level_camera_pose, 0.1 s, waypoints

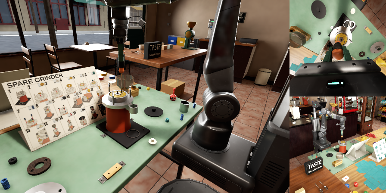R -96 151 707, 1 100 0, 4 0 -100, 31. Base. Camera 515, 2 43 90, 100 -5 0
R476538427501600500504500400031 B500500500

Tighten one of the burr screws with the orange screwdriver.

R476538427500600500495500400022 B501500500
